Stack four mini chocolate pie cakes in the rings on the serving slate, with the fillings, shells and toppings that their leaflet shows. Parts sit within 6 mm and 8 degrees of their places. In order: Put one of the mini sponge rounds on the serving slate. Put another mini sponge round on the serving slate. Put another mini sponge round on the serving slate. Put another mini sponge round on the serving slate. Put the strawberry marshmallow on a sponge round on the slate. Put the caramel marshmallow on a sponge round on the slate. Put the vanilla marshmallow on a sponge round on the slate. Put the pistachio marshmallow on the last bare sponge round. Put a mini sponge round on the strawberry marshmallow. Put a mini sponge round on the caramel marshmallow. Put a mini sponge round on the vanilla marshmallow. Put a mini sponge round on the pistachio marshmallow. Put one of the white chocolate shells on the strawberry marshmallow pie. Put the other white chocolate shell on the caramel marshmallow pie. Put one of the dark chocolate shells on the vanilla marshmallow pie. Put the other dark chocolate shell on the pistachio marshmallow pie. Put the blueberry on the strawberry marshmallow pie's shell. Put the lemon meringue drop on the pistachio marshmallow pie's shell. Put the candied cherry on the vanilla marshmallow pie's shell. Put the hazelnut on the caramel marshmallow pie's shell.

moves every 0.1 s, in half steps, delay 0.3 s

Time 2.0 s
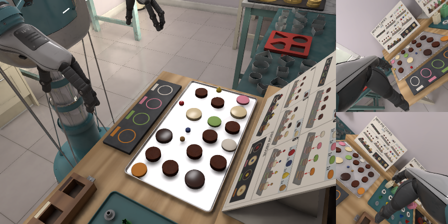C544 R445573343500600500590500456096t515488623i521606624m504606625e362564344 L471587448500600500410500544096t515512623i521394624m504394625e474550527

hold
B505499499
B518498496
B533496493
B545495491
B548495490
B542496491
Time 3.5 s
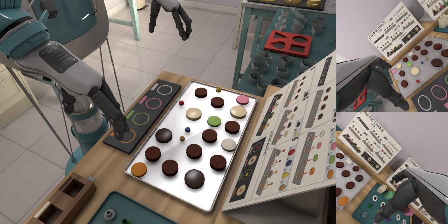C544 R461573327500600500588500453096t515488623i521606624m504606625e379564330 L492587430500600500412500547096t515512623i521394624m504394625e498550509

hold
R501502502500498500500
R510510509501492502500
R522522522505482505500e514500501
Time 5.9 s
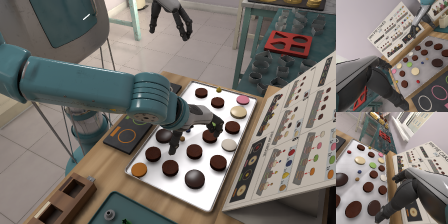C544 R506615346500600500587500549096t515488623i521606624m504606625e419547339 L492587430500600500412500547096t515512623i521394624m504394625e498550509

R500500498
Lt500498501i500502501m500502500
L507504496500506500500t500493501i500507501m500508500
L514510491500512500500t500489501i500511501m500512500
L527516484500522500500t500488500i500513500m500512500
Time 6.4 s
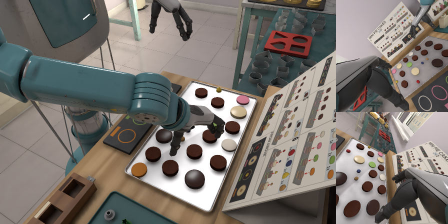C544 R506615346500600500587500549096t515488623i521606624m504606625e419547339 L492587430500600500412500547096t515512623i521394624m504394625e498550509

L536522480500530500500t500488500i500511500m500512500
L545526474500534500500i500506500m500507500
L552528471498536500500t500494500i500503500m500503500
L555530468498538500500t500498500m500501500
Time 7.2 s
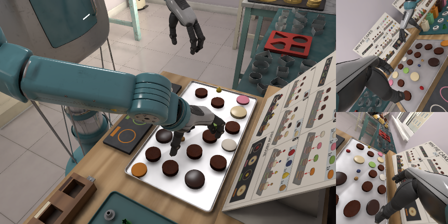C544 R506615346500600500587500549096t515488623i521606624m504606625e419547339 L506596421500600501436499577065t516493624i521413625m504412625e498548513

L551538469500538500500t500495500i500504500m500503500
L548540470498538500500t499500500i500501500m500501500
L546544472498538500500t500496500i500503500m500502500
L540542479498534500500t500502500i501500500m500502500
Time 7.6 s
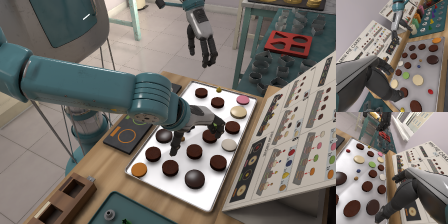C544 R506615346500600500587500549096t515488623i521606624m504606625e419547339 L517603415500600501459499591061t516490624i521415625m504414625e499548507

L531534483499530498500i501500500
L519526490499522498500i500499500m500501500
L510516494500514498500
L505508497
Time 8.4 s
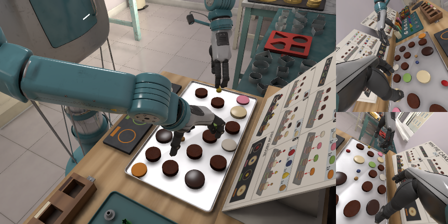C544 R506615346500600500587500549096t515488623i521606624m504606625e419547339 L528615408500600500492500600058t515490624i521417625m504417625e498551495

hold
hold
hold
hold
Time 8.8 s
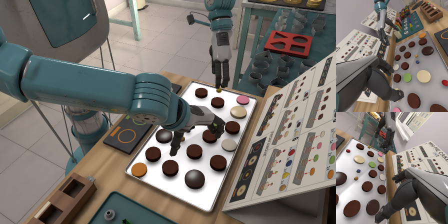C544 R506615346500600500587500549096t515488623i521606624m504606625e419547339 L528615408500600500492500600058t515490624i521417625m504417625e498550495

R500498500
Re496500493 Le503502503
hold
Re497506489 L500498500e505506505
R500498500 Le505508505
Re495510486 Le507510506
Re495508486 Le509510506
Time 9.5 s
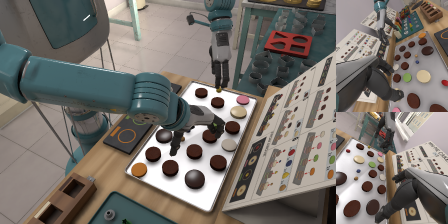C544 R506615346500600500587500548096t515488623i521606624m504606625e419547338 L528615408500600500492500600058t515490624i521417625m504417625e499551495

Re494512484 Le508514508
Re494512484 Le508516508
R500498500e494514482 Le510516509
Re494516482 L500498500e510518509
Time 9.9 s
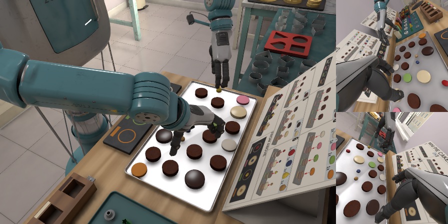C544 R506615346500600500587500548096t515488623i521606624m504606625e418549335 L528615408500600500492500600058t515490624i521417625m504417625e501554497

Re494518482 Le512520509
Re496518481 Le513522507
Re496520481 Le513522507
R500498500500500500500e496520481 Le513524507
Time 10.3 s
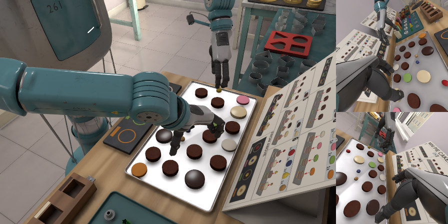C544 R506615346500600500587500549096t515488623i521606624m504606625e417553331 L528615408500600500492500600058t515490624i521417625m504417625e503557498

R500498500e496522481 Le513524507
Re498522481 Le515526506
Re498524481 Le515526506
Re500524484 Le515528506
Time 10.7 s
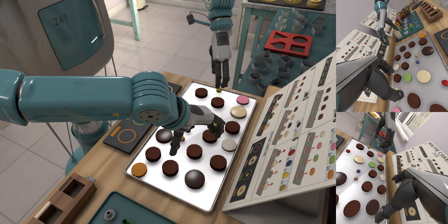C544 R506614346500600500587500548096t515488623i521606624m504606625e416557327 L528615408500600500492500600058t515490624i521416625m504417625e506562500

Re500524484 Le514528503
Re499524485 L500498500e514526503
Re501524486 Le514526503
Re501524486 Le514526501
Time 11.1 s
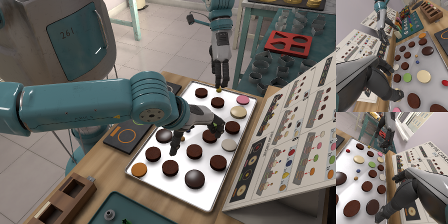C544 R506615346500600500587500548096t515488623i521606624m504606625e416562324 L528615408500600500492500600058t515490624i521416625m504417625e509568501

Re501526486 Le514526501
Re503526486 Le514526501
Re503526486 Le514526501
Re503526486 Le515526499
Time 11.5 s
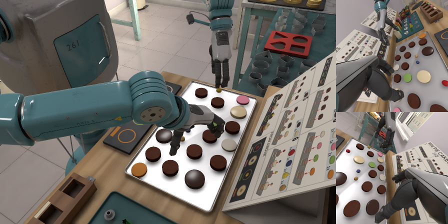C544 R506614346500600500587500548096t515488623i521606624m504606625e416567321 L528614408500600500492500600058t515490624i521416625m504417625e512574501

Re505526487 L500502500e515526499
Re505526487 Le515526497
Re505526487 Le515528497
Re507526489 Le515528497
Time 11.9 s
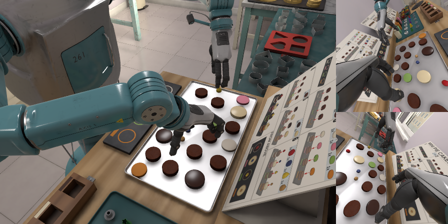C544 R506614346500600500588500548096t515488623i521606624m504606625e417572318 L528614408500600500492500600058t515490624i521416625m504417625e515579501

R500500500e507526489 Le515526497
R500502500e507526489 Le515524495
Re506522491 Le514522495
Re506518493 L500502500e511518497
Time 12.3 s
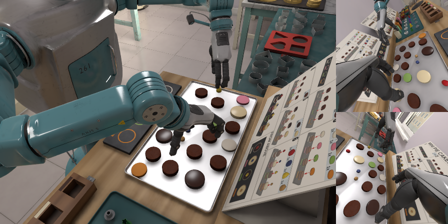C544 R506614346500600500587500548096t515488623i521606624m504606625e418578316 L528615408500600500492500600058t515490624i521416625m504417625e518585501

Re505516495 Le509514496
Re505516495 L500502500e507514496
R500504500e503512497 Le507512498
Re503510497
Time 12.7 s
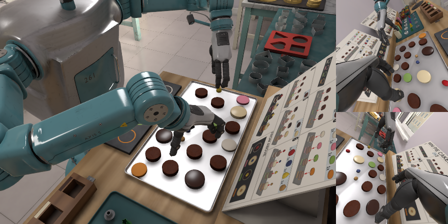C544 R506614346500600500587500548096t515488623i521606624m504606625e419582314 L528615408500600500492500600058t515490624i521416625m504417625e521588500

L500502500
Re502506499 Le502506499
hold
hold
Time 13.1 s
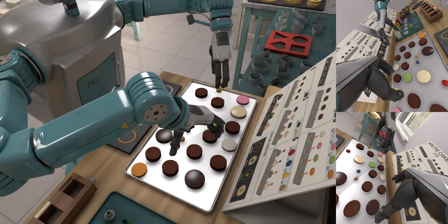C544 R506615346500600500587500548096t515488623i521606624m504606625e420584313 L528615408500600500492500600058t515490624i521416625m504417625e522590499

hold
hold
hold
R502504500 L500504498
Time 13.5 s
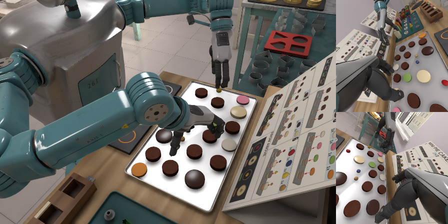C544 R506615346500600500587500548096t515488623i521606624m504606625e420584313 L528615408500600500492500600058t515490624i521416625m504417625e522591499

R508510502500494500500t500506501i500494501m500494500 L504510491500504502500
R515518506500488500500t500511501i500489501m500488500 L511518482500510502500
R524530510500482500500t500511501i500488501m500488500 L517530471500516500500
R532540512500476500500t500512500i500488500m500488500 L521538462500520500500
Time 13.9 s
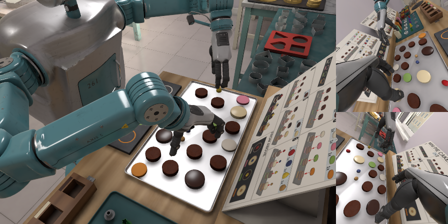C544 R506615346500600500587500549096t515488623i521605624m504606625e420585313 L528615408500600500492500600058t515490624i521416625m504417625e522591499

R539548516500472500500t500512500i500489500m500488500 L526546451498524500500
R543554517500470500500t500503500i500499500m500499500 L528554443498526500500
R545558517500468500500t500507500i500496500m500497500 L529558441500526500500
R543558517500470500500t500504500m500496500 L528560445500524498500
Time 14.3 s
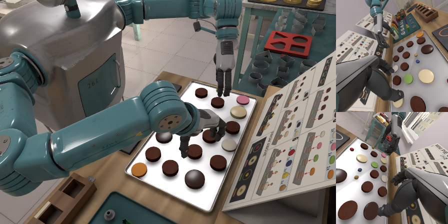C544 R512622348500600500579500561072t515503624i521589626m504591625e428589317 L532621401499600500505500600058t515490624i521416625m504417625e522595490

R534554514500472498500t500504500i500497500m500497500 L523554456499522498500
R524546510499476498500t500501500m500499500 L518546467499520498500
R515532506498484500500t500502500i500499500m500499500 L511530480500514500500
R509518504500490500500t500506500i500496500m500498500 L505520489500508500500
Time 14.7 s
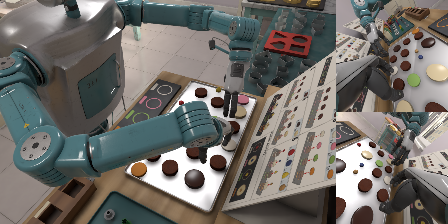C544 R521633352499600501564500577060t515510624i521584626m504585625e439595325 L537633389499600500523500597058t515490624i521416625m504417625e521600476

R504508501t500501500i500499500m500499500 L503510495
Rt500498500m500499500
R500502500
hold
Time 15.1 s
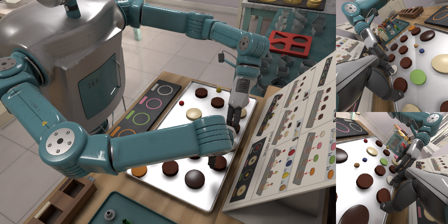C544 R524639353500600500555500584055t515513624i521582626m504584625e443597329 L539639385499600500532501595058t515490624i521416625m504417625e519602470

hold
L500502500
hold
hold
R500520498 L501520502
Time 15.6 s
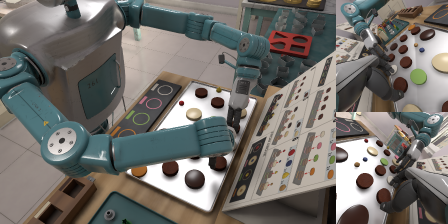C544 R524640353500600500555500584058t515511624i521583626m504583625e443598329 L539639385500600500532501595058t515490624i521416625m504417625e519602470

R502538499e500512500 L501540502500500498500
R502542499 L501542502
R500526498 L500528502
R498512500 L500512500
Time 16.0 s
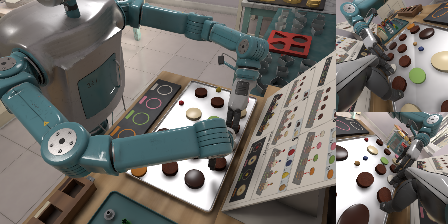C544 R524644353500600500555500584058t515510624i521583626m504583625e443599329 L540644386500600500532500595058t515490624i521416625m504417625e519604471

R500504500
hold
hold
hold
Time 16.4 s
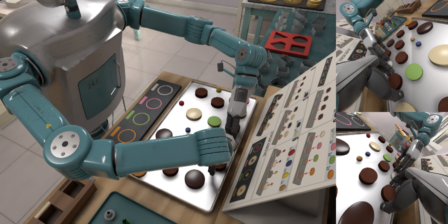C544 R524647352500600500555500584058t515510624i521583626m504583625e443600329 L540647386500600500532500595058t515490624i521416625m504417625e519606471

hold
R500500500t500503500i500498500m500497500 L500500500t500497500i500503500m500503500
Rt500505500i500495500m500495500 L500500500500498500500t500495500i500505500m500505500e501492502
R500498500498498500500m500495500 Lt500495500
Rt500504500i500495500m500495500 Lt500495500i500505500m500505500
Rt500504500i500495500m500495500 L500500500t500496500i500505500m500505500
Rt500504500 L500500500500498500500t500496500i500505500
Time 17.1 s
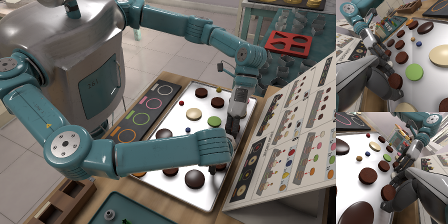C544 R524647352500600500555500584050t515514624i521579626m504579625e443600329 L540647386500600500531500595050t515486624i521421625m504421625e519605471

R500500500t500499500i500498500m500499500 Lt499500500i500501500m499500500
R500498500500498500500t500504499i500496499m500499499 L500496500t500497500i500502500m500501500
R500482500t500506499i500495499m500498499 L500482500t500494499i500503499m500502499
R498466501 L498466500t500493499i500504499
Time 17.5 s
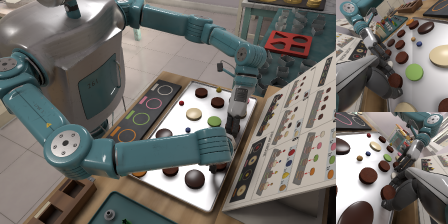C544 R524647352500600500554500584043t515517625i521575626m504575625e443600329 L540647386500600500530500595043t515483624i521425625m504425625e519605472

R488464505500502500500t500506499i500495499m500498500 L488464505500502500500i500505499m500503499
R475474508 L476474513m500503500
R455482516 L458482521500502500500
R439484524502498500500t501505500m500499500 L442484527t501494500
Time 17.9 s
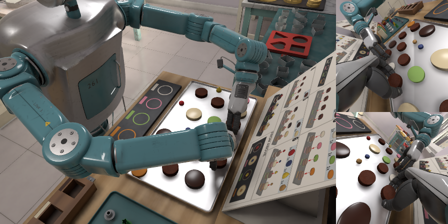C544 R523642353500600499554500584040t515519624i521574625m504573625e442598328 L539642386500600500530500595040t515481624i521426625m504426625e520603472

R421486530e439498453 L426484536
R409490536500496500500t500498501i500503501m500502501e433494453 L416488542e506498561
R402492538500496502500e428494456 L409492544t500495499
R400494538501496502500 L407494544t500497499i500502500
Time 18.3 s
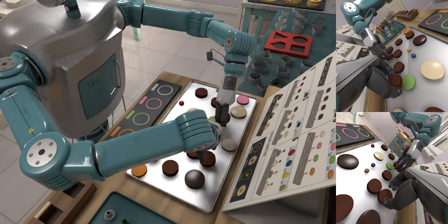C544 R511638358501600500554500584032t515523624i521569624m504572625e432598320 L528638392501600499531500595039t515481625i521427625m504427625e521604482

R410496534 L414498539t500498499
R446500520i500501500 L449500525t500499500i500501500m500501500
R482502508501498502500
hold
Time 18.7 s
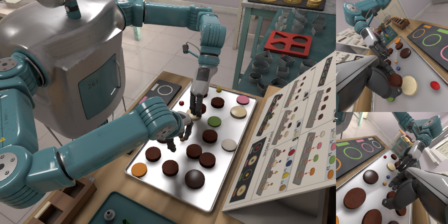C544 R492637365501600499552500585038t515520624i521573625m504574626e418597312 L509637401501600499531500595039t515481624i521427625m504427625e522603493

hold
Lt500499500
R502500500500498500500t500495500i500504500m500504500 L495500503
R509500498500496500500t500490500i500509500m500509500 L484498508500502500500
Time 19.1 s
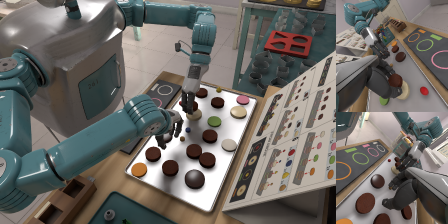C544 R489637366500600500551500586039t515520625i521574625m504574626e417597312 L507637402500600500531500595039t515481624i521427625m504427625e521604494

R517500496500492500500 L470496515502506500500
R526500496500486500500 L456496522501508502500
R534500496500482500500i500502500 L442498527500510502500
R541500493500482500500 L430500535500510500500
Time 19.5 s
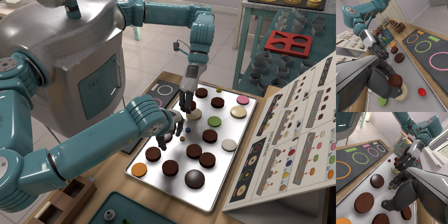C544 R491637366500600500549500587054t515512625i521581626m504581626e419597313 L504636404500600500533500594040t515482625i521427625m504427625e521604495

R545502492500482500500 L423502537500512500500
R547506491500480500500 L419504538500512500500i499500500
R543508492498480500500 L426506536501512502500
R534510494499484498500 L437508530501510502500e498500508
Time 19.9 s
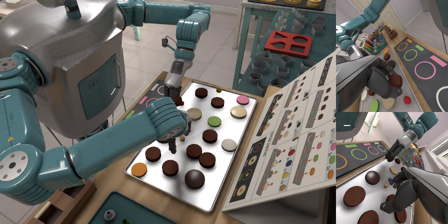C544 R499637365499600500537500593058t515510625i521583626m504583626e427598317 L490636410500600500540500592040t515482625i521427625m504427625e521604499

R526508496500488498500 L453510524500508500500
R515508495500492500500 L470508515500504500500i501501500
R509506498 L484506506
R504502499498498500500 L491504502501502502500
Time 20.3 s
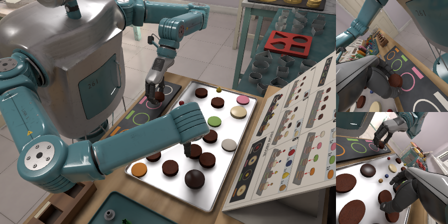C544 R506639363500600501525500597058t515510625i521583626m504583626e436599322 L477638417500600500546500589040t515482625i520427625m504427625e520605501

R502500500
hold
hold
R500522500 L500516500
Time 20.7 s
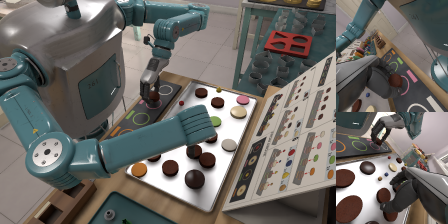C544 R508639363500600500523500597058t515510625i521583626m504583626e437599324 L475639418500600500547500588040t515482625i521427625m504427625e520606501

R502540500 L500532500499500498500
R502542500 L500534500
R502528500 L500524500
R500516500 L500512500
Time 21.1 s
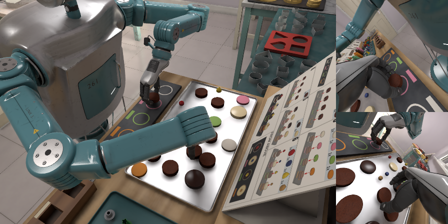C544 R508643363500600500523500597058t515510625i521583626m504583626e437601324 L475642418500600500547500588040t515482625i521427625m504427625e520607501

hold
Rm500501500
R500504500500500500500
hold
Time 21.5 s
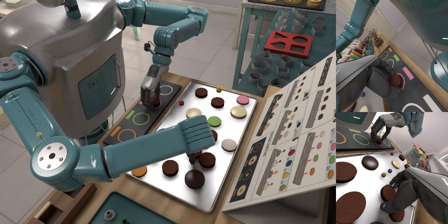C544 R508647363500600500523500597057t515510625i521583626m504583625e437603324 L475645418501600500547500588040t515482625i521427625m504427625e519609502

R498502500t500505500i500495500m500495500 Lt500499500
R498500500 Lt501500500i500501500m500501500
R500498498500502500500 Lt500501500i500499500m500499500
Rt500504500i500495500m500495500e499492496 Lt500502500i500498500m500498500
Rt500504500i500495500 L500500500500502500500t500503500i500497500m500497500
Rt500504500 Lt500504500i500496500m500496500
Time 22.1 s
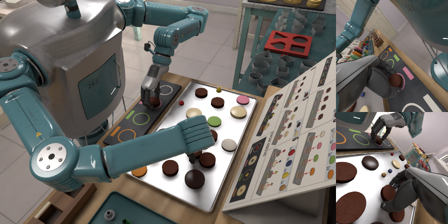C544 R508647363500600500523500597049t515514625i521579626m504578625e437603324 L475645418501600500547500588040t516482625i521427625m504427625e519609502

R500500502500502500500t500501500i500499500 Lt500509500i500492500m500491500
Rt500504499i500497499m500499499 Lt500506500
R500490500t500506499i500495499m500498500 L500490500500502500500t500503500m500495500
R500472500t500507499i500495499m500498500 L500474500
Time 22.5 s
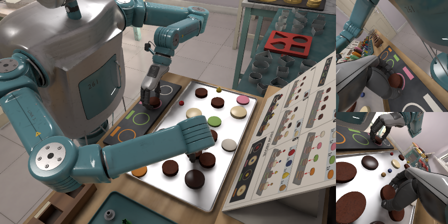C544 R508647363500600500524500597043t515517625i521575626m504574625e437602324 L475645418501600500548500588050t515487625i522422625m504421625e519609501

R493462502m500498500 L508464500500500500500
R480468506i500495500m500498500 L520470501500496500500
R462478511500504500500 L541478500
R442482517500508500500t501506499i499495499m500498499 L562484498
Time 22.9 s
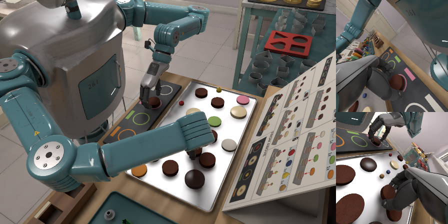C544 R508642363501600500525500597040t515519624i521574625m504573625e436600323 L475640418501600500549500587058t515490625i522417625m504417625e520607501

R423484523502512500500e438492460 L583486497
R407488529501514502500t501504500i500497500m500499500e426490457 L601490498
R397492533501514502500t501502500e423492461 L612494498
R396496532500512500500e422496467 L613500498
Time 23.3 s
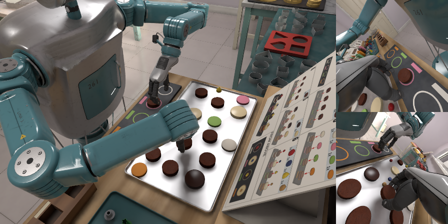C544 R497638367501600500530500595038t515519624i521573625m504572625e427599317 L487637417500600500547500588058t515490625i522417625m504417625e520605505

R396500532500512500500i500498500e422494473 L614504497
R393502534502514500500t500501500 L614506497
R402506530501514502500 L605510499
R420508526501512502500i500499499 L587512498
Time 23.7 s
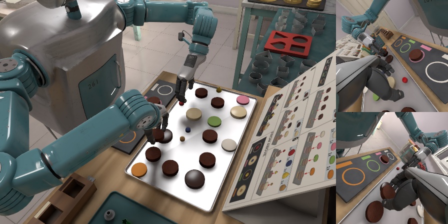C544 R475637374501600499539500592038t516519624i521573626m504572625e411597310 L511636417500600499547501588058t515490625i522417625m504417625e520604506

R442508519501508502500t500501500 L562512498
R462506511502504500500 L539510499
R480504506500502500500m500501500 L523508499
R491502504t500501500
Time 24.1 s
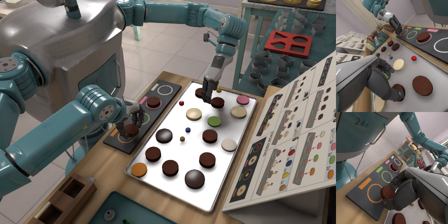C544 R458638380500600500547500588039t515518624i521573625m504572625e398597307 L529638416500600500548500588058t515490625i522417625m504417625e520605501

hold
L500500500
hold
Rt500502500m500499500
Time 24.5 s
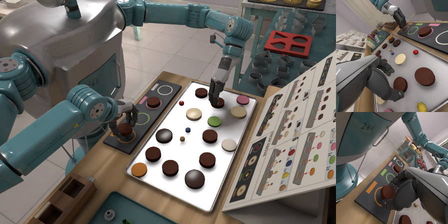C544 R455639380500600500548500588040t515518624i521573625m504573625e396597307 L532639416500600500547500588058t515490625i522417625m504417625e520605500

hold
R500502500 L500504500
R500516500 L500522500e500502502
R498530500t500501500 L502540500
R498530500 L502540500
R500522500 L500528500
L500514500
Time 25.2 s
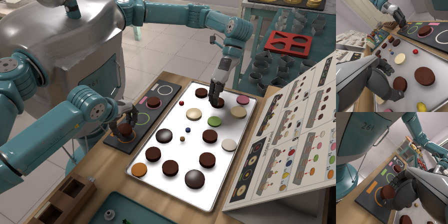C544 R455641380500600500548500588039t515518625i521573625m504572625e396598307 L532642416501600500547500588058t515490625i522417625m504417625e520606501

R500504500
hold
hold
hold
